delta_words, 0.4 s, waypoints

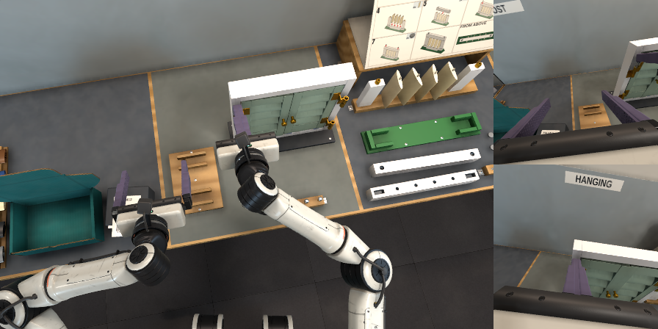R -21 787 384, -16 44 88, 98 0 18, 0. L -215 807 237, -15 54 83, 98 0 18, 128. Camera 1081, 0 95 30, 100 0 0

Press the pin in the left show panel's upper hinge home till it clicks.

R right 1 down 23 away 2 tipnear 1 open 1 L down 1 away 1 tipaway 0
